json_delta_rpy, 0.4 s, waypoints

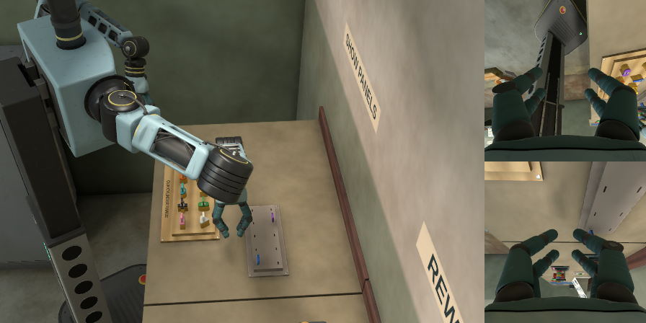R 271 -356 102, -21 -40 -89, 89 -45 -1, 21, tips 18 -18 131, 19 19 131, -19 18 131, -19 -18 131. L 230 188 134, -30 -31 -90, 72 -70 0, 64, tips 18 40 131, 19 -40 131, -19 -40 131, -19 40 131. Base. Camera -209 -1192 1255, 38 62 -68, 85 -53 -1

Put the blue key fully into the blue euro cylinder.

{"right": {"position": {"x": 24.3, "y": -89.6, "z": -14.0}, "rotation": {"roll": -1.1, "pitch": 0.1, "yaw": -0.9}, "thumb": {"thumb_x": 0.0, "thumb_y": 0.1, "thumb_z": 0.0}, "index": {"index_x": 0.0, "index_y": 0.7, "index_z": 0.0}, "middle": {"middle_x": 0.0, "middle_y": -0.2, "middle_z": -0.1}, "ring": {"ring_x": 0.0, "ring_y": -0.4, "ring_z": 0.1}}, "left": {"position": {"x": 0.1, "y": 0.6, "z": -0.2}, "rotation": {"roll": 0.4, "pitch": 0.2, "yaw": 0.1}, "thumb": {"thumb_x": 0.0, "thumb_y": 0.2, "thumb_z": 0.0}, "index": {"index_x": 0.0, "index_y": 0.3, "index_z": 0.2}, "middle": {"middle_x": 0.0, "middle_y": 0.2, "middle_z": 0.1}, "ring": {"ring_x": 0.0, "ring_y": 0.4, "ring_z": 0.0}}}
